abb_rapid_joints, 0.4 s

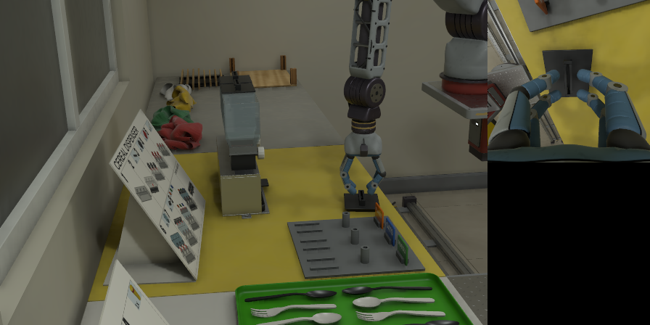R joints -32 51 123 -2 6 45, 590 232 50, 1 0 -100, 98 -20 1, 26, tips 19 -21 147, 18 21 147, -18 21 147, -18 -21 146. Torso joints 517. Base. Camera 976 1718 649, -5 -94 -33, -100 7 -4
MoveAbsJ [-32.3,51.3,122.8,-1.6,5.7,45.2], vmax, fine, tool0;
g_MoveTo 25.9;
Set_thumb [18.5,-20.9,146.7];
Set_index [18.4,21.0,146.5];
Set_middle [-18.4,21.1,146.7];
Set_ring [-18.4,-20.5,146.3];
Set_torso [517.1];
Set_base [0.0,0.0,0.0];

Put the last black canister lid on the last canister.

MoveAbsJ [-32.2,54.2,121.8,-2.3,3.6,45.8], vmax, fine, tool0;
Set_thumb [18.5,-20.4,146.4];
Set_index [18.4,20.5,146.5];
Set_middle [-18.4,21.3,146.7];
Set_ring [-18.4,-21.1,146.7];
Set_base [0.0,0.1,0.0];
